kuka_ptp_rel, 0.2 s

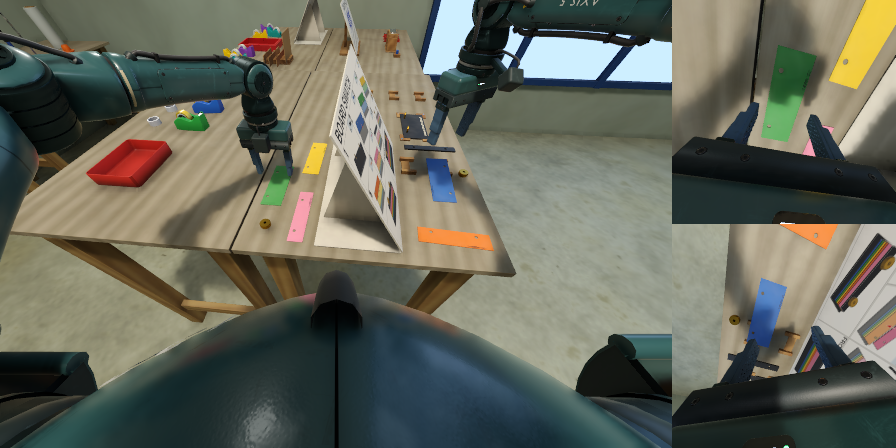R joints 118 31 -124 68 -61 83 2, 568 -246 155, -1 0 -100, -44 90 1, 74. L joints 101 22 -113 66 107 -78 34, 578 160 51, 0 0 -100, -9 -100 0, 68. Torso joints 377. Base. Head 0 52. Camera 105 0 418, 62 0 -78, 0 -100 0

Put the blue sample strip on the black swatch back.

R: PTP_REL {A1 -2.81, A2 0.98, A3 -1.45, A4 -1.18, A5 -1.16, A6 -3.23, A7 12.39}
L: PTP_REL {A1 0.04, A2 0.06, A3 -0.01, A4 0.12, A5 -0.01, A6 0.02, A7 0.05}
